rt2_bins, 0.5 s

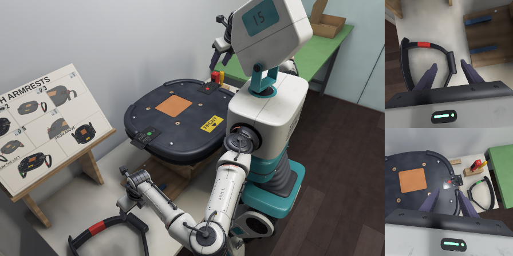R 337 -164 475, 42 -19 -89, -41 -91 0, 60. L 358 469 144, 36 -1 -93, -13 -99 -3, 76. Base. Camera -170 805 1057, 42 -62 -66, -84 -54 -3

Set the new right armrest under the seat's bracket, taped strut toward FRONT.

0 127 128 128 128 128 128 136 127 130 118 129 132 129 110 128 128 128
